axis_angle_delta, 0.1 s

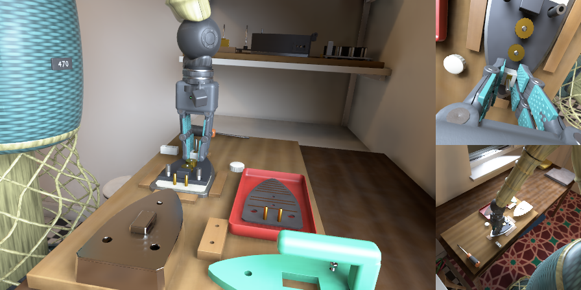R 558 -8 62, 1 0 -100, -99 -15 -1, 21. Camera 798 -594 280, -29 90 -31, 94 32 5

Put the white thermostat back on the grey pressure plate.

position: 0.1 0.0 0.0; rotation: -0.11 0.95 -0.31 0.1; gripper: 0.0
